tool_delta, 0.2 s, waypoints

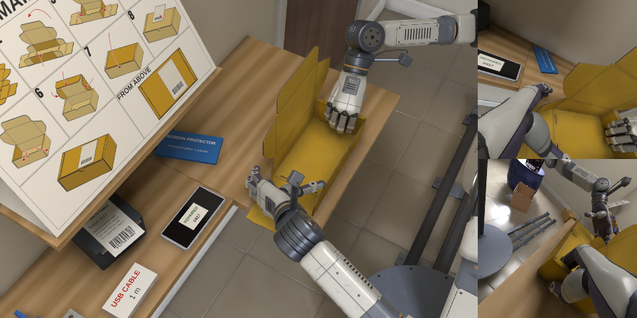R 260 971 846, -1 100 -4, -35 -4 -94, 3, tips 16 34 124, 22 53 125, 4 51 124, -13 48 121, -27 50 110. L 106 927 668, 48 41 78, 88 -25 -40, 96, tips 15 30 112, 21 -123 113, 4 -123 115, -13 -124 111, -29 -119 91. Base. Camera 1809, 0 79 61, 100 0 0

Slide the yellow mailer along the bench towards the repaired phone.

R500499500500500500497t501533484i497478489m500493496r501496498l500500500 L501500501500500500500t500500500i500500500m500500500r500500500l500499499 B500533500
